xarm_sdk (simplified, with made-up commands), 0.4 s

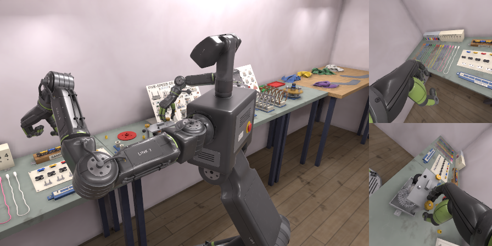R 479 -306 154, 1 0 -100, 37 93 1, 37, tips 15 20 124, 24 73 126, 7 72 126, -10 40 66, -22 39 60. L 458 433 376, 9 -15 -98, -86 -51 0, 23, tips 17 -20 107, 16 -73 108, 6 -44 74, -10 -40 66, -22 -39 60. Base. Camera -314 852 769, 46 -78 -42, -86 -50 -1
right.set_servo_cartesian([478.9, -306.3, 154.3, 179.7, 0.6, 158.5])
right.set_gripper_position(330)
right.move_thumb(15.2, 20.3, 124.1)
right.move_index(23.7, 72.7, 125.5)
right.move_middle(6.7, 72.4, 125.6)
right.move_ring(-10.2, 40.3, 65.7)
right.move_little(-21.6, 39.0, 59.7)
left.set_servo_cartesian([457.9, 432.9, 375.9, -179.9, -10.2, -59.7])
left.set_gripper_position(204)
left.move_thumb(16.8, -20.3, 106.5)
left.move_index(16.4, -73.3, 107.7)
left.move_middle(6.1, -43.5, 74.1)
left.move_ring(-10.0, -40.3, 65.9)
left.move_little(-21.6, -39.0, 59.5)
base.move(0.0, 0.0, 0.0)

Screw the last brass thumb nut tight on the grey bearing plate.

right.set_servo_cartesian([480.1, -306.3, 152.8, 179.8, 0.5, 158.4])
right.set_gripper_position(331)
right.move_thumb(14.9, 20.1, 124.1)
right.move_index(23.7, 72.6, 125.6)
right.move_ring(-10.3, 40.2, 65.7)
right.move_little(-21.5, 39.4, 59.2)
left.set_servo_cartesian([458.7, 432.9, 375.7, -179.9, -10.2, -59.7])
left.set_gripper_position(206)
left.move_thumb(16.9, -20.3, 106.5)
left.move_index(16.6, -73.7, 107.6)
left.move_middle(6.1, -43.5, 74.2)
left.move_little(-21.0, -39.1, 59.0)
base.move(-0.1, 0.0, 0.0)
